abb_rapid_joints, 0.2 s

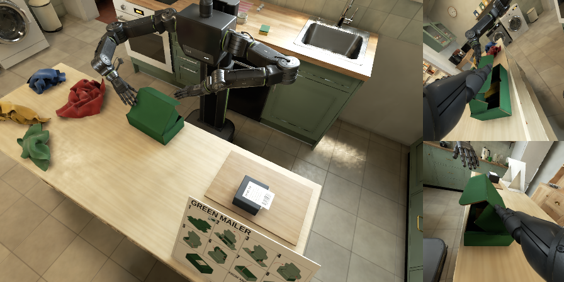R joints 67 56 -69 94 114 -68 -24, 486 -182 938, -35 21 -91, 49 87 1, 25, tips 47 87 62, 22 120 82, 3 129 86, -15 121 82, -33 104 71. L joints 112 71 -116 133 104 -36 -18, 389 133 983, 5 -15 -99, -32 94 -16, 25, tips 47 -87 62, 22 -121 81, 3 -129 86, -15 -121 82, -33 -103 71. Torso joints 690. Base. Camera 1072 589 1769, -53 -26 -81, -50 87 5
T_ROB_R: MoveAbsJ [67.3,56.3,-68.5,93.9,114.3,-68.3,-23.7], vmax, fine, tool0;
T_ROB_R: g_MoveTo 24.6;
T_ROB_R: Set_thumb [47.3,87.2,62.4];
T_ROB_R: Set_index [22.3,119.8,81.8];
T_ROB_R: Set_middle [3.5,129.0,85.5];
T_ROB_R: Set_ring [-15.0,121.5,82.2];
T_ROB_R: Set_little [-33.3,104.0,70.9];
T_ROB_L: MoveAbsJ [112.2,70.5,-116.3,133.0,104.4,-36.2,-17.9], vmax, fine, tool0;
T_ROB_L: g_MoveTo 25.2;
T_ROB_L: Set_thumb [46.7,-87.1,62.3];
T_ROB_L: Set_index [22.5,-120.8,81.4];
T_ROB_L: Set_middle [3.4,-128.8,85.6];
T_ROB_L: Set_ring [-14.7,-121.2,82.3];
T_ROB_L: Set_little [-33.2,-102.9,71.3];
Set_torso [690.3];
Set_base [0.0,0.0,0.0];

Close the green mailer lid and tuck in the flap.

T_ROB_R: MoveAbsJ [69.0,50.7,-70.2,93.0,112.7,-68.6,-17.1], vmax, fine, tool0;
T_ROB_R: g_MoveTo 23.7;
T_ROB_R: Set_thumb [46.3,87.2,62.4];
T_ROB_R: Set_index [22.8,118.6,83.7];
T_ROB_R: Set_ring [-15.1,121.6,82.1];
T_ROB_R: Set_little [-33.4,104.9,70.3];
T_ROB_L: MoveAbsJ [111.9,62.1,-119.9,137.2,87.6,-28.8,2.3], vmax, fine, tool0;
T_ROB_L: g_MoveTo 25.1;
T_ROB_L: Set_thumb [47.5,-87.4,62.5];
T_ROB_L: Set_index [22.5,-121.0,81.5];
T_ROB_L: Set_middle [3.4,-128.9,85.5];
T_ROB_L: Set_ring [-14.7,-120.9,82.5];
Set_base [0.0,0.1,0.0];
